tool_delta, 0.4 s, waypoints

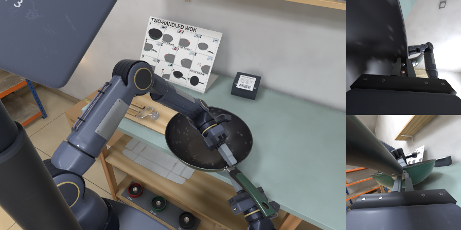R 203 680 468, -35 -28 90, 90 15 40, 7. L 199 662 497, 49 33 -81, 5 -94 -35, 12. Base. Camera 746, 0 67 74, 100 0 0

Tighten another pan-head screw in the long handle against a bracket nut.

R500500501500500500497 L500500501502501487498 B500500500
